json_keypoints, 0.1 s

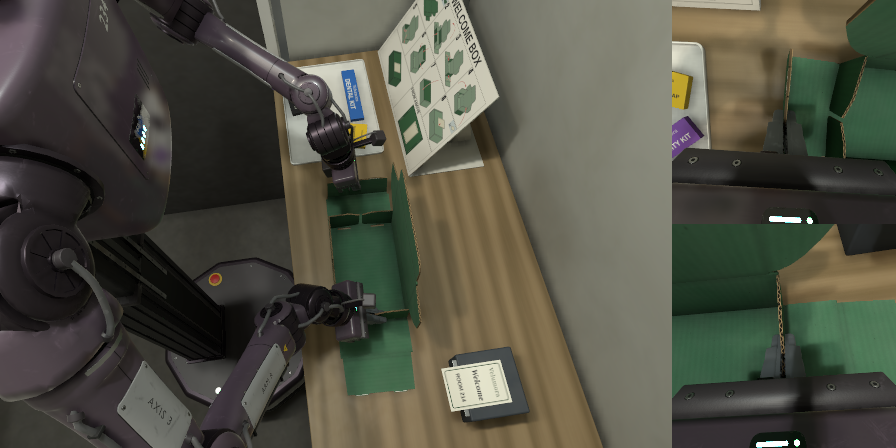R 414 -157 825, 65 -3 -76, -5 -100 0, 3. L 411 144 869, 26 0 -97, -4 -100 -1, 2. Base. Camera 322 -374 1775, 3 42 -91, 99 -14 -3
{"right": {"points": [336.5, -154.0, 916.2, 414.7, -146.1, 824.8, 413.5, -168.7, 824.7]}, "left": {"points": [379.7, 144.9, 985.3, 410.4, 133.3, 869.4, 411.3, 155.4, 869.5]}, "base": [0.0, 0.0, 0.000]}

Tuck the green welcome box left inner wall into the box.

{"right": {"points": [335.1, -151.3, 908.2, 413.9, -145.6, 817.4, 412.9, -165.5, 817.4]}, "left": {"points": [379.6, 137.9, 1004.8, 410.2, 126.3, 889.0, 411.1, 146.3, 888.9]}, "base": [0.1, 0.1, 0.000]}
